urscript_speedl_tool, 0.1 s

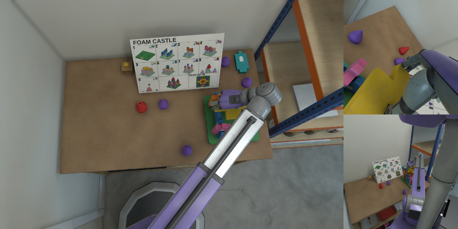R 216 971 321, -2 97 23, -100 -1 -7, 79, tips 15 -1 122, 24 93 122, 6 93 123, -8 28 64, -17 31 57. Base. Camera 2004, 0 96 28, 100 0 0

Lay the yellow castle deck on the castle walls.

speedl(in_tool([0.039, -0.038, 0.104, 0.00, 0.00, 0.00]), a=5)
rq_move(80)
set_thumb([0.000, 0.000, 0.000])
set_index([0.000, 0.000, 0.000])
set_middle([0.000, 0.000, 0.000])
set_ring([0.000, 0.000, 0.000])
set_little([0.000, 0.000, 0.000])
set_base([0.000, 0.000, 0.00])
